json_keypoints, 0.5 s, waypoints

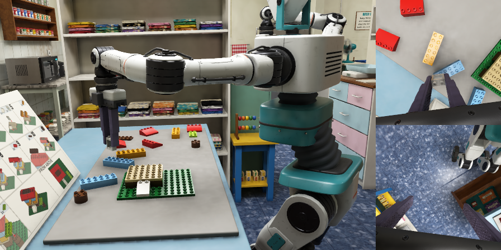R 341 -377 1080, 0 0 -100, 0 100 0, 128. L 449 477 927, 1 0 -100, -100 8 -1, 31. Base. Camera -353 1082 1222, 61 -75 -25, -78 -62 -3
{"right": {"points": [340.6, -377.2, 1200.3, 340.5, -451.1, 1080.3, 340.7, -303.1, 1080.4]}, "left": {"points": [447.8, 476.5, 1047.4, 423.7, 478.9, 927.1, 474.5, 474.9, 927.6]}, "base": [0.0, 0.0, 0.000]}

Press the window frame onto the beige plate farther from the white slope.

{"right": {"points": [340.8, -377.2, 1200.3, 340.7, -451.2, 1080.3, 340.9, -303.2, 1080.3]}, "left": {"points": [336.1, 486.8, 1055.4, 327.0, 481.8, 935.4, 344.7, 491.2, 935.4]}}
